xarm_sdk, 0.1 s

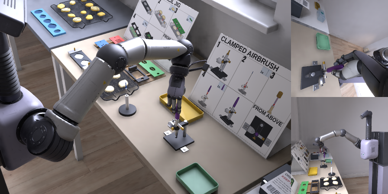R 515 -219 156, 0 0 -100, -86 -51 0, 10, tips 12 26 105, 20 48 106, 5 49 106, -8 34 55. Base. Camera -240 -892 972, 53 59 -61, 74 -68 -1
arm.set_servo_cartesian([514.9, -219.2, 156.3, 180.0, 0.0, -59.6])
arm.set_gripper_position(106)
arm.move_thumb(12.0, 25.8, 104.7)
arm.move_index(20.4, 48.2, 105.8)
arm.move_middle(5.5, 48.7, 106.1)
arm.move_ring(-8.3, 34.0, 55.2)
base.move(0.0, 0.0, 0.0)

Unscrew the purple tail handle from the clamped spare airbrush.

arm.set_servo_cartesian([515.5, -219.4, 155.9, 180.0, 0.0, -59.4])
arm.set_gripper_position(0)
arm.move_thumb(13.0, 36.8, 101.7)
arm.move_index(19.3, 46.9, 104.2)
arm.move_middle(5.5, 43.7, 103.1)
arm.move_ring(-8.3, 34.0, 52.2)
